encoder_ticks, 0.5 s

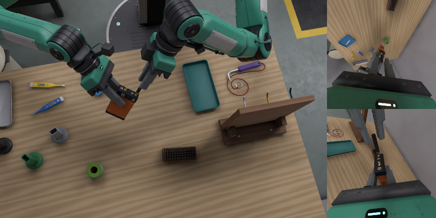R joints 69 62 -53 122 -102 58 -27, 596 -203 258, 58 55 -60, 80 -27 53, 25. L joints 74 -3 -44 97 -126 104 157, 576 -138 321, 37 -48 -80, 90 -2 43, 18. Torso joints 560. Camera 863 -166 1128, -25 8 -97, 14 99 5
2829,2754,1440,3432,890,2706,1740,25,2887,2017,1551,3155,610,3230,3839,18,560

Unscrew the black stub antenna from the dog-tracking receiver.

2829,2754,1441,3433,890,2705,1741,0,2953,2077,1464,3153,697,3147,3321,18,560
